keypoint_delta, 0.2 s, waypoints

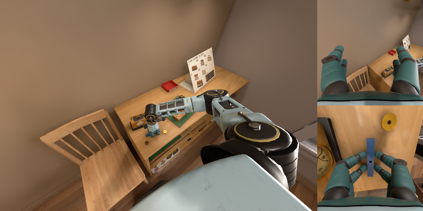R -39 656 339, 0 100 0, 42 0 -91, 16, tips 18 -15 131, 19 17 131, -19 17 131, -19 -16 131. L -375 111 132, 7 14 99, 100 1 -7, 112, tips 19 66 131, 19 -66 131, -19 -66 131, -19 66 131. Base. Head -33 48. Camera 672, 0 75 66, 100 0 0

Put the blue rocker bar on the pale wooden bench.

R500484501494499513507499486t500491500i500506500m500506500r500494500 L500500500 B500500500
